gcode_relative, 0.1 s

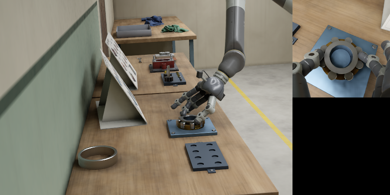R 573 205 54, 60 41 -69, 57 -82 1, 79, tips 0 -52 176, 30 96 176, 0 50 178, -30 108 170. Base. Camera 433 1893 612, 18 -95 -27, -98 -17 -6

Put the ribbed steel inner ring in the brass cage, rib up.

G91 G1 X0.0 Y0.0 Z0.0 A0.0 B0.0 C0.0 S92.4
M100 (thumb) 0.0 -2.3 0.0
M100 (index) 0.0 9.7 -5.6
M100 (middle) 0.0 1.9 0.0
M100 (ring) 0.0 3.9 -3.0
